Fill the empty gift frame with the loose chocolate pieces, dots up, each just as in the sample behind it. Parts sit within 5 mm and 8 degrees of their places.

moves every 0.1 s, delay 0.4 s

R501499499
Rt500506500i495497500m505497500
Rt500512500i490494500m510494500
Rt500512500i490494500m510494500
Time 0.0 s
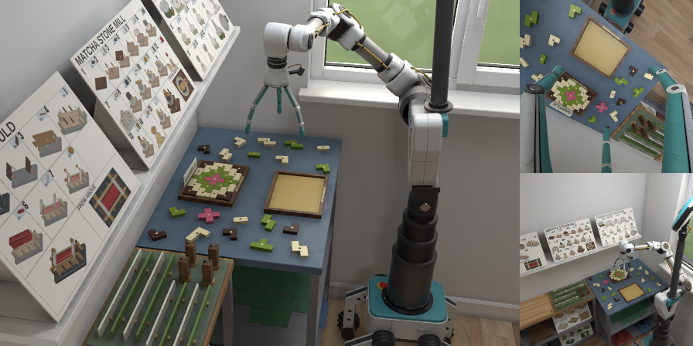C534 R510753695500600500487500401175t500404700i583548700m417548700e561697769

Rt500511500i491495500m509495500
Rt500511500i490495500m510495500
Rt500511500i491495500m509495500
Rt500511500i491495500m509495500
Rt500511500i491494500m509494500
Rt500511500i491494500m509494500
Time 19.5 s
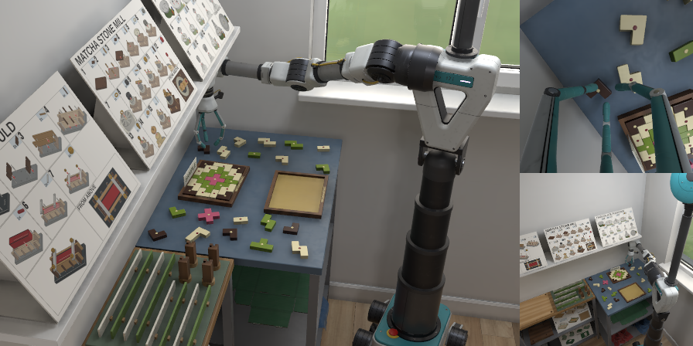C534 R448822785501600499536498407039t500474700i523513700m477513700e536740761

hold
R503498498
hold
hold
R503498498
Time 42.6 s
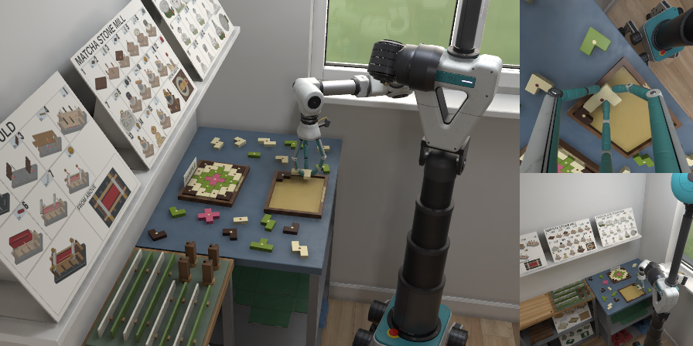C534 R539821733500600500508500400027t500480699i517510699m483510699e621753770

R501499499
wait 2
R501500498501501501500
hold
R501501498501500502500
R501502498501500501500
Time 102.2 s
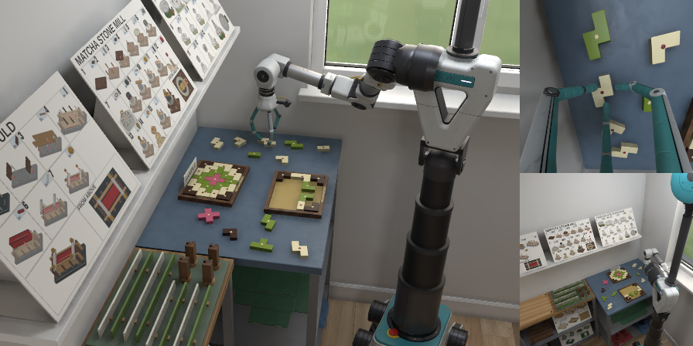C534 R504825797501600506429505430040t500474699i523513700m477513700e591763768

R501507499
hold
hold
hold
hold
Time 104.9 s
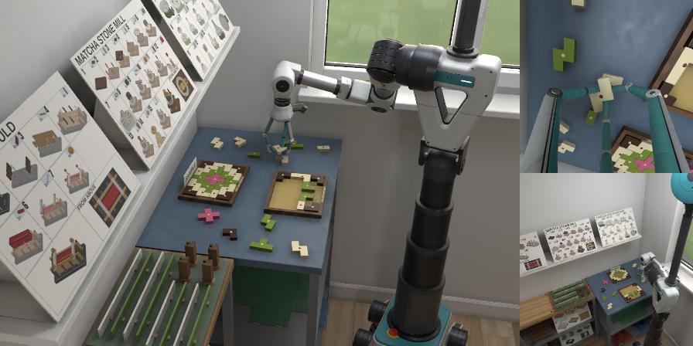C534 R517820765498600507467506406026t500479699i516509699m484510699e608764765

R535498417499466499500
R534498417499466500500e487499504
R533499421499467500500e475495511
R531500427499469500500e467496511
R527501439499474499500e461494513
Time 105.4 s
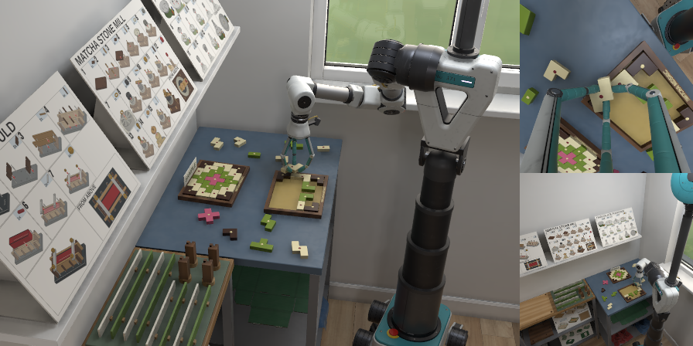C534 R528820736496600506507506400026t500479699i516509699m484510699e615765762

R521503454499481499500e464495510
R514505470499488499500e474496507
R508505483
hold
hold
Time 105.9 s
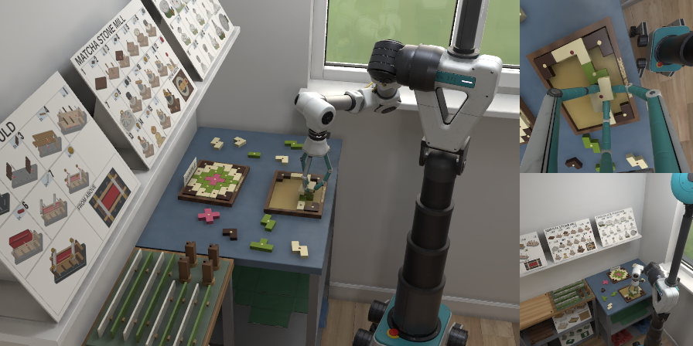C534 R541820704494600503551506414026t500479699i516509699m484510699e607764765

R501500498
Ri497498500m503496499
hold
hold
hold
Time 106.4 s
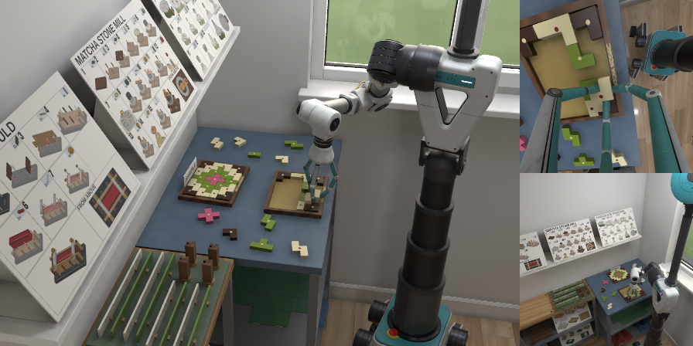C534 R544822697494600502560505420026t500479699i516509699m484510699e601764767

hold
hold
R501499500
hold
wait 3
R501500498501499500500
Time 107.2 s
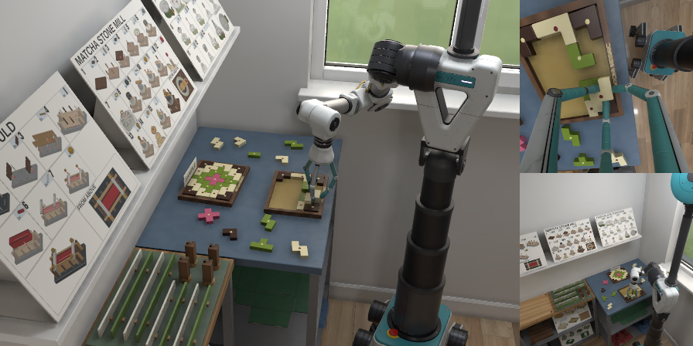C534 R544822697494600502560505420026t500479699i516509700m483509699e601764767

R501501498502498500500
R501503497
R501503498
R501503498
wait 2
R501500498
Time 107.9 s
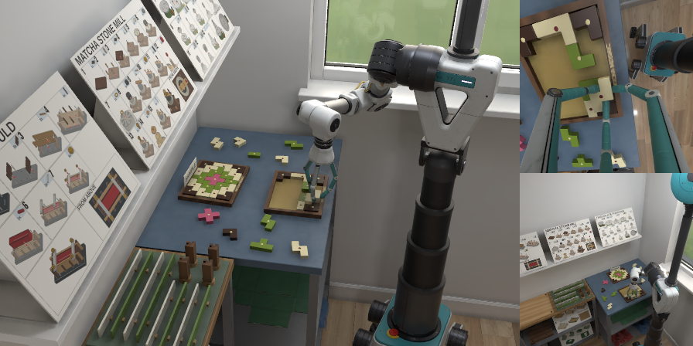C534 R544822697494600502560505421026t500479699i516509700m483509699e600764767

Rt500504499i498497499
hold
hold
R501499499500501500500t500502500i499499500m502498500
Rt500501500i500501500m499500500
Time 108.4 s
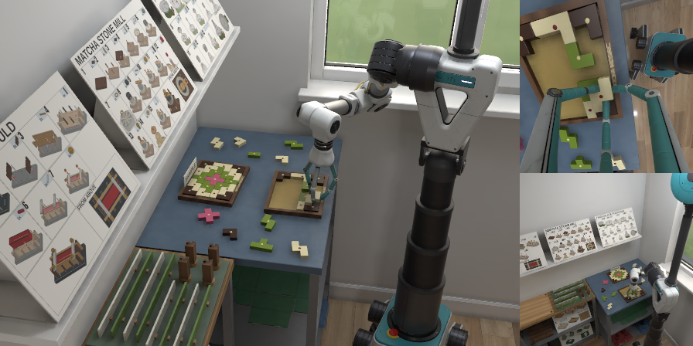C534 R544823697494600503561506421026t500479699i516509700m483509699e600764767

Rt500499500i501501500
R501499499500500500500t500498500i502501500m498501500
Rt500497500i502501500m498501500
R500498499t500497500i503502500m497502500
R500495499i504502500m497502500e493496504
R500491500e488493507
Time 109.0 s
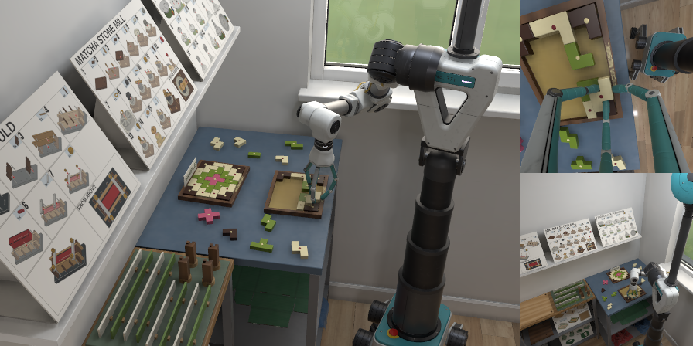C534 R545823696494600503560506421028t500478700i517510700m482510700e600764766

R497491504m499501500e490490509
R492494512500501499500
R483497525500503499500
R474499539500504499500
R465499553499506499500
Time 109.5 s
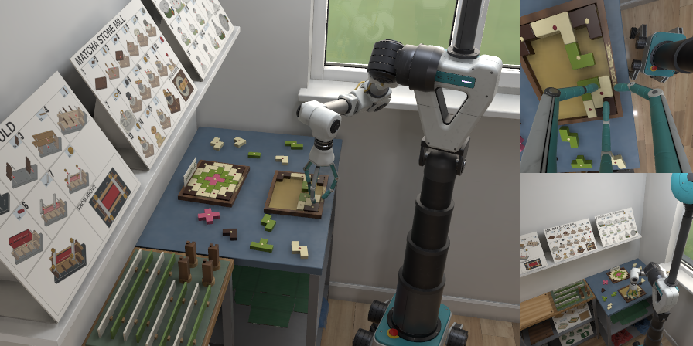C534 R544822696494600503561506421037t500475699i521512700m478512700e599763767

R458499564499507499500
R454499570499507499500e508480513
R452499572499508499500e503487509
R451498573500508500500e501501499
R452498573500508500500e494506497
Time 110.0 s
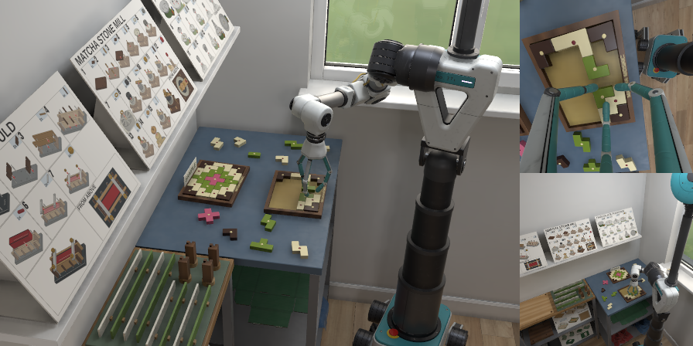C534 R538821706496600503558505419038t500475699i522513700m478512700e599758772

R452499573500508500500e487504498
R453499573500507499500e478498503
R452499573500507499500
R452499572500507499500
R455499568500507500500
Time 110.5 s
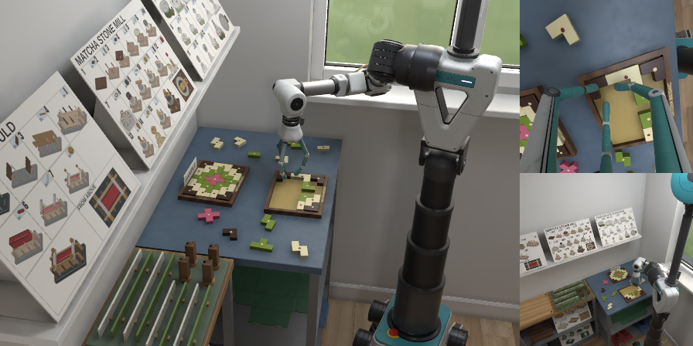C534 R520821734498600501550502413038t500474699i522512700m478512700e601754774

R460501561500507500500
R469504547
R479508533501504501500
R488508518
R495507508
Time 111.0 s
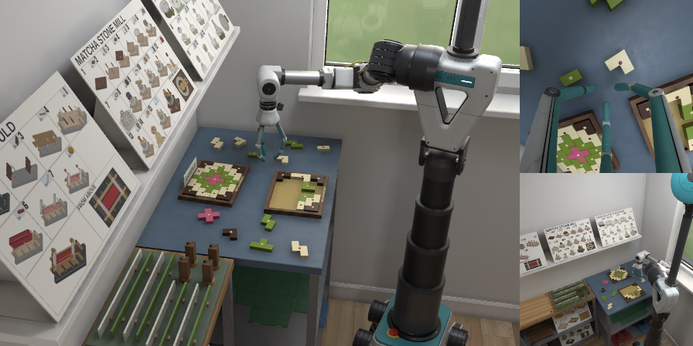C534 R504821759500600500542500409038t500474699i522512700m478512700e592751776

hold
hold
R501500499500500500500
hold
hold
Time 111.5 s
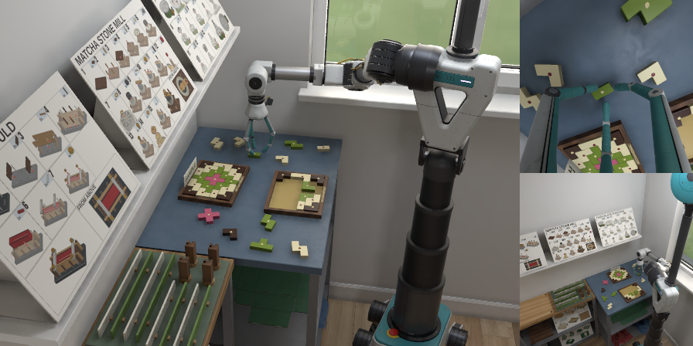C534 R494824775500600500537500407038t500474699i522512700m478512700e585749777

hold
hold
hold
R500498498
hold
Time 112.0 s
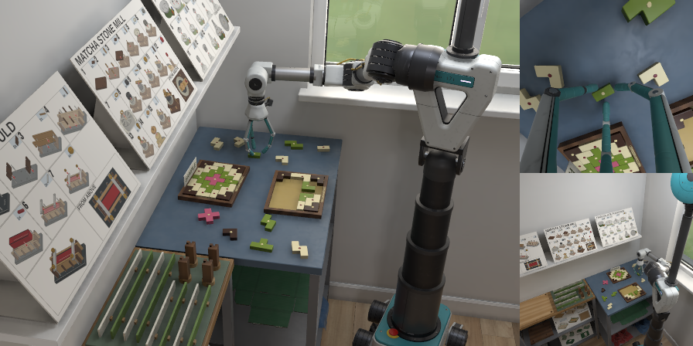C534 R494825776500600500536500407038t500474699i522512700m478512700e585750777

hold
R501503498
R501508498
R501511498
R501511499
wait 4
R501499498
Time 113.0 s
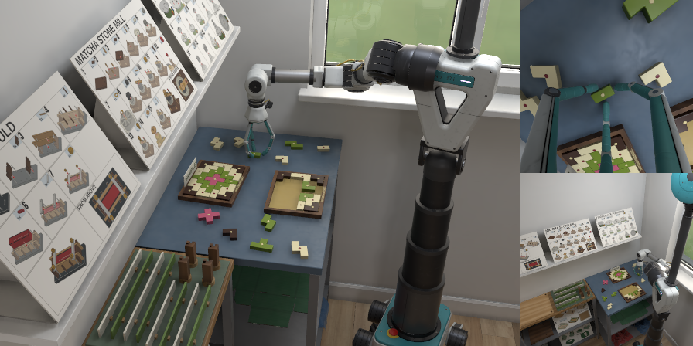C534 R494827775500600500536500407038t500474699i522512700m478512700e585751776

hold
Rt500503500i496498500m503498500
Rt500505500i495497500m505497500
Rt500505500i495497500m505497500
Rt500505500i497498500m504498500
Rt500504499i494497498m505497498
hold
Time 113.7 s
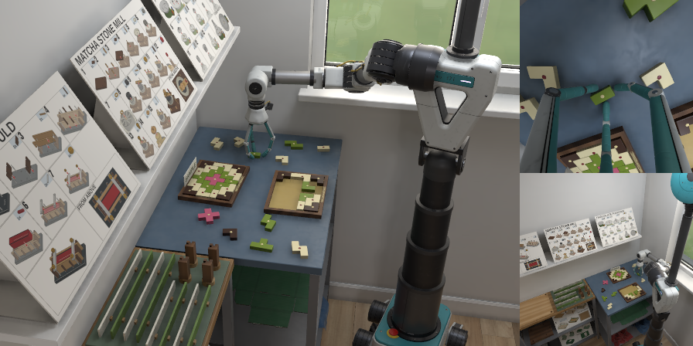C534 R494829775500600500536500407036t500475699i521512700m478512700e585751776

R500497499t500504499i494497498m506497498
R500488499i496498499m505497499
R501478498e496496502
R505474493m504496499
R511475486
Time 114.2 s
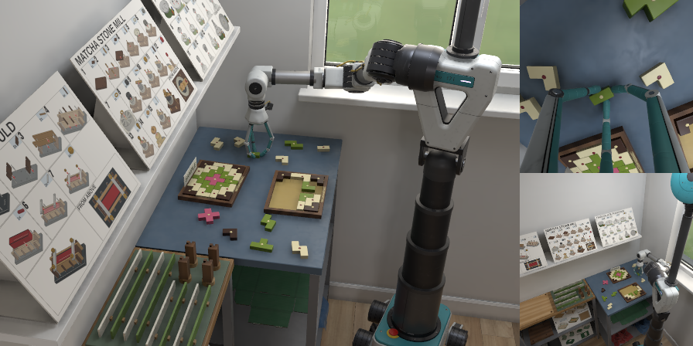C534 R494829775500600500536500407024t500481699i515509699m484509699e585751776

R521481473
R532486459
R543492445
R551495435e534514492
R556497428500501499500e535517488
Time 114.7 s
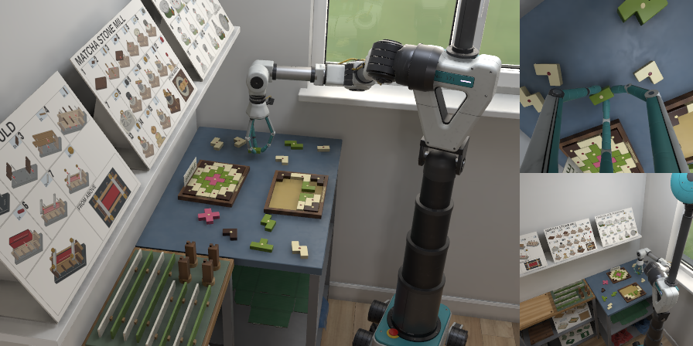C534 R496822773500600500536500407023t500481699i515509699m484509700e586750777

R558498425
R559498425i498497500
R559499425499501499500
R559499425
R558499425
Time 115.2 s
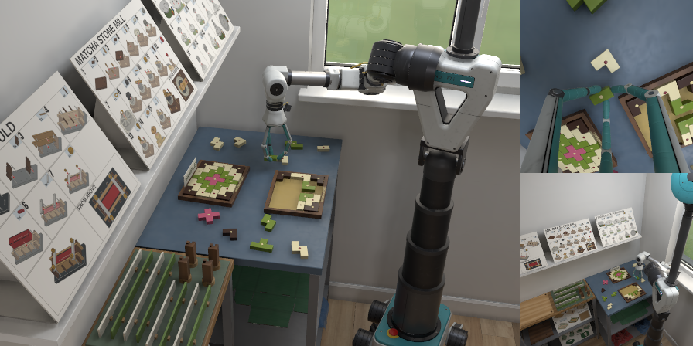C534 R512820752499600501536501407023t500481699i515509699m484509700e598753775

R554499430499501500500
R549499438i497499499m503496499
R538502451
R528504465
R516505479
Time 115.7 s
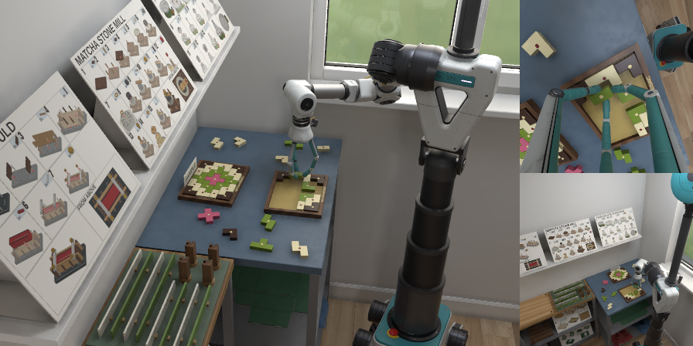C534 R534820724500600501535501406023t500481699i515508700m484509700e610759769

R508504489i498498499
hold
hold
hold
Rm504496498
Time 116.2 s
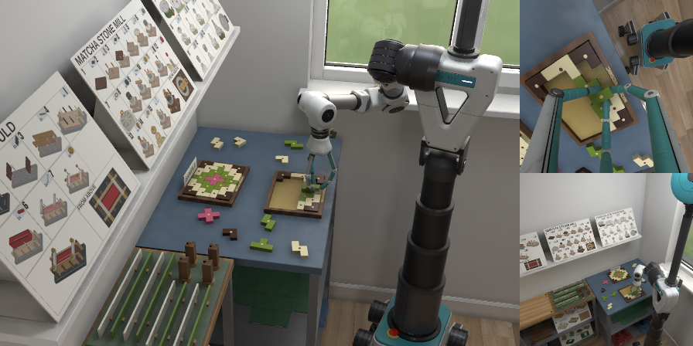C534 R545821709499600500534500406023t500481699i515509700m484509700e615764763

hold
hold
R502499499500498500500
R503500498500497500500
R503500498500496500500
R502501498
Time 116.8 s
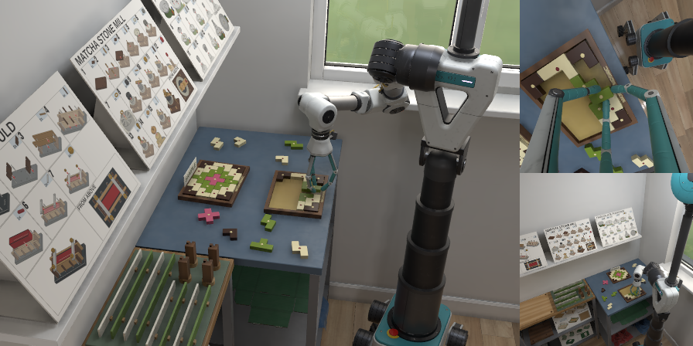C534 R546822708500600500534500406023t500481699i515508700m484509699e616764763

R501501499
R501502499
R501503499
R501503498
R501502498500501500500
